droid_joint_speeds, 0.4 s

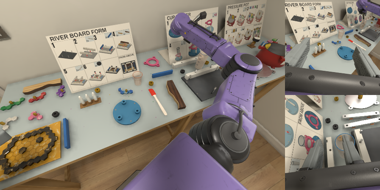R joints 105 81 80 75 -12 129 45, 421 -757 186, -25 -80 -54, -96 29 1, 42. L joints 137 95 62 138 -32 -38 153, 411 142 295, 41 -89 -20, -91 -42 -2, 94. Torso joints 687. Base. Head -40 52. Camera 108 -48 546, 48 -40 -78, -64 -77 0

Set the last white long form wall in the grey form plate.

[-0.51, -0.14, 0.11, -0.20, 0.28, -0.39, 0.51, 0.55, 0.00, 0.01, 0.00, 0.00, 0.00, 0.00, 0.00, 0.00, 0.000, 0.000, 0.000, 0.000, 0.00, 0.00]
